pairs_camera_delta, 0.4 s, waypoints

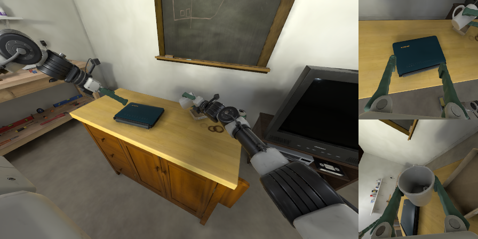R 61 -122 752, -43 -36 83, 57 61 55, 77. L -323 -115 628, 42 29 86, 76 41 -51, 124. Camera 479, 0 -78 -63

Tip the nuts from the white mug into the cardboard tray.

R: position x=+0 y=-1 z=-2 rotation rx=+0.0 ry=+0.0 rz=+0.0 grip=-21 | L: position x=+0 y=+0 z=+0
